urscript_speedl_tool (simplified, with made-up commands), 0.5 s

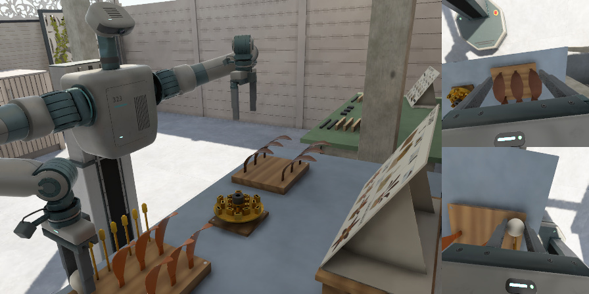R -341 524 590, 0 100 0, -83 0 56, 45. L 78 330 1294, 0 100 0, 54 0 84, 128. Base. Camera 578, -2 34 94, 100 5 0

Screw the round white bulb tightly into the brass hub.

right: speedl(in_tool([0.000, 0.000, -0.097, -0.01, 0.00, 0.00]), a=5)
right: rq_move(180)
left: speedl(in_tool([0.000, 0.000, 0.000, 0.00, 0.00, 0.00]), a=5)
left: rq_move(0)
set_base([0.000, 0.000, 0.000])
